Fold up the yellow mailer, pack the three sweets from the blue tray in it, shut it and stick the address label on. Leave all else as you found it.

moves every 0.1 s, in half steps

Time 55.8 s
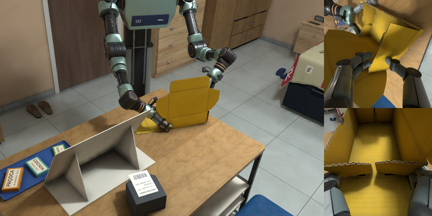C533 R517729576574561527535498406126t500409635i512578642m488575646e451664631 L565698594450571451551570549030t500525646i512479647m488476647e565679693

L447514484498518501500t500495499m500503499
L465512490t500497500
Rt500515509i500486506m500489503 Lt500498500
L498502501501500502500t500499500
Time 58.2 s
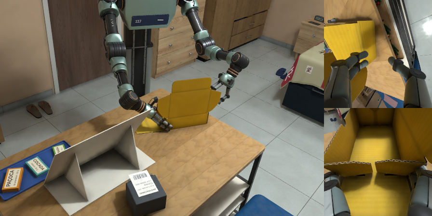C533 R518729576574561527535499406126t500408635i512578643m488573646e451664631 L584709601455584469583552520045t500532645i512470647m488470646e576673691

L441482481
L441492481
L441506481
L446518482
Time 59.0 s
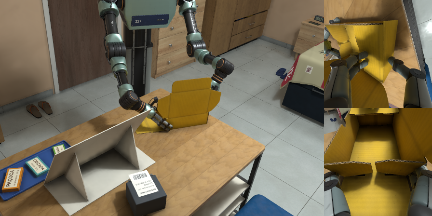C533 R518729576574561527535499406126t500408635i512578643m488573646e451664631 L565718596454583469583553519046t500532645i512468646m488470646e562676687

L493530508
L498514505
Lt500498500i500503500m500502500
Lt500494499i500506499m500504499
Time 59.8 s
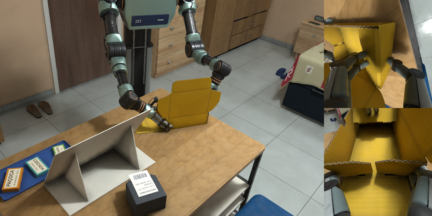C533 R518729576574561527535499406126t500408635i512578643m488574646e451664631 L565721596460586470585547521042t500529645i512468646m488471646e560677688

L502514503507498480500t500497500
L502514503507496480500t500499500m500503500
L503514501507496480500
L504514502507496480500t500499500i500502500m500501500
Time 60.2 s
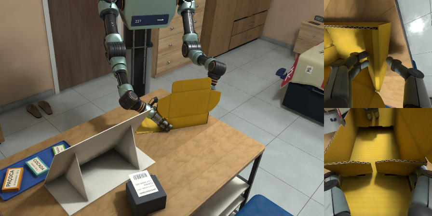C533 R518729576574561527535499406126t500408635i512578643m488574646e451664631 L565723596473592473591534525039t500527645i512470646m488473646e555678687

L504514502509496479500t500497500i500505500m500504500
L506512503506498483500t500496500
L506508503t500496499i500506499m500505499
L506504503t500495499i500506499m500506499
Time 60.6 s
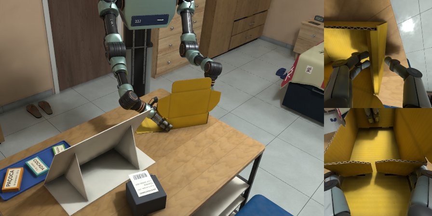C533 R518729576574561527535499406126t500408635i512578643m488574646e451664631 L566725596482595476593525527032t500523644i512473646m488475646e552677686

Lt500494499i500507499m500507499
Lt500495499i500507499m500507499
R499498503500500500500 L501498502t500494499i500507499m500507499
Lt500494499i500508499m500508499
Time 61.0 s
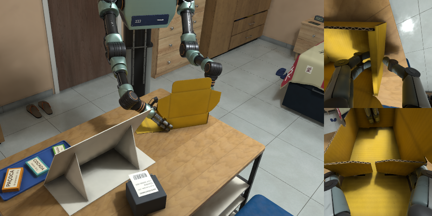C533 R518729576574561527535499406126t500408635i512578643m488573646e451664631 L566726596482595476593524527023t500518644i512478646m488480645e552677686

Lt500493498m500508499
Lt500491497i500507498m500508498
R498498505 Lt500490497i500507498m500508498
Lt500489496i500507498m500508497
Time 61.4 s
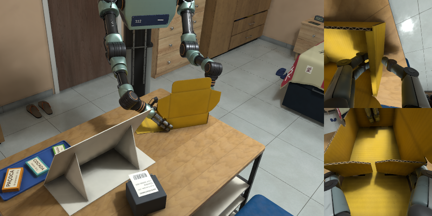C533 R518729576574561527535499406126t500408635i512578643m488573646e451664631 L567726596482595476593524527014t500515643i512483645m488484645e552677686

Lt500489496i500507499m500508498
L497498502499500503500t500489496i500506499m500508498
L498500501t500488496i500506499m500508498
L501502502498500504500t500487495i500506499m500508498
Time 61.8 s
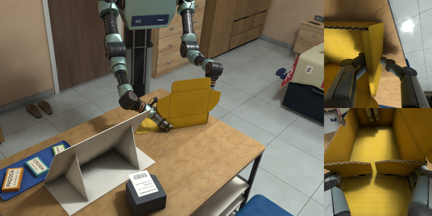C533 R518729576574561527535499406126t500408635i512578643m488573646e451664631 L567726596481595476593525527006t500512643i512488644m488489644e553677686

L502500503497500506500t500487495i500506499m500508498
Lt500486494i500507498m500510497
Lt500486494i500508497m500512496
L498498501t500484493i500510497m500513495
Lt500483492i500510496m500513494
Lt500482491i500511496m500514494
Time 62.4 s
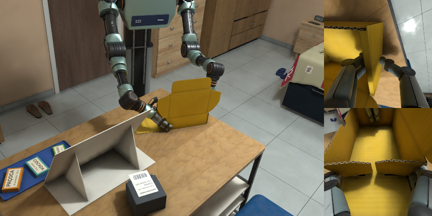C533 R518729576574561527535499406126t500408635i512578643m488573646e451664631 L568726597479595475592528527004t500510643i512489645m488489645e554678687

L501500502495504512500t500481490i500512495m500515493
L505500504491506526500m500516493
L507500505488506532500t500480489i500513494
L508498507487506535500t500481490
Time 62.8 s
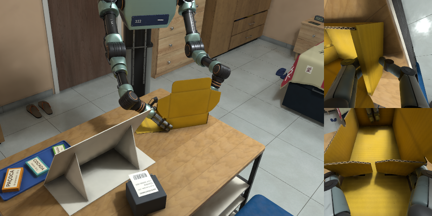C533 R518729576574561527535499406126t500408635i512578643m488573646e451664631 L568726597462588471587545521004t500509643i512487646m488488646e560678688

L508498507489506534500t500482491m500518492
L507498505488506532500i500516493m500519491
L505502504491502521500t500482491i500518492m500521490
L502506503t500479489i500521490m500523488
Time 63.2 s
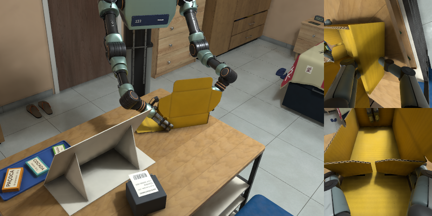C533 R518728576575561527535498406126t500408635i512577643m488573646e451664631 L569727597448579467579559517005t500509642i512486646m488487647e567676689

L501514502497502506500t500478488m500524488
L499520503i500522490m500525487
L500524504m500526487
L500530504t500477487i500523489m500525488
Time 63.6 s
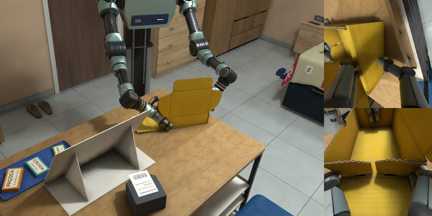C533 R518728577575561527535499406126t500408635i512578643m488574646e451664631 L569727597448579466579559516005t500507641i512485646m488486646e567675689

L500536504
L500542504t500477487i500525489m500527487
L500548504
L498552505
